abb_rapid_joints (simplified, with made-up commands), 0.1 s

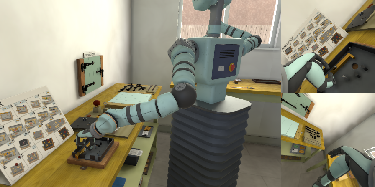R joints -13 98 42 114 122 -94 55, 364 -424 416, 0 0 -100, 100 0 0, 81, tips 13 -10 103, 18 89 104, 3 90 105. L joints -50 42 33 90 75 -24 1, 96 694 26, 17 12 -98, -75 -63 -21, 6, tips 14 -26 91, 15 -50 92, 5 -38 53. Torso joints 390. Base. Camera -632 953 478, 77 -59 -27, -60 -80 2
T_ROB_R: MoveAbsJ [-13.2,98.1,41.6,114.1,121.9,-93.9,54.9], v10, fine, tool0;
T_ROB_R: g_MoveTo 80.6;
T_ROB_R: Set_thumb [12.6,-10.3,103.3];
T_ROB_R: Set_index [17.8,89.0,104.3];
T_ROB_R: Set_middle [3.4,89.6,105.3];
T_ROB_L: MoveAbsJ [-50.3,41.8,32.6,89.6,74.5,-23.8,0.9], v10, fine, tool0;
T_ROB_L: g_MoveTo 5.9;
T_ROB_L: Set_thumb [14.3,-25.5,90.5];
T_ROB_L: Set_index [15.2,-50.3,91.7];
T_ROB_L: Set_middle [5.5,-37.7,52.8];
Set_torso [389.8];
Set_base [0.0,0.0,0.0];

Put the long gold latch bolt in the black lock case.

T_ROB_L: MoveAbsJ [-50.3,41.7,32.6,89.7,74.4,-23.9,1.1], v10, fine, tool0;
T_ROB_L: g_MoveTo 6.6;
T_ROB_L: Set_thumb [14.3,-24.8,90.5];
T_ROB_L: Set_index [14.5,-52.7,91.7];
T_ROB_L: Set_middle [5.5,-37.7,52.7];
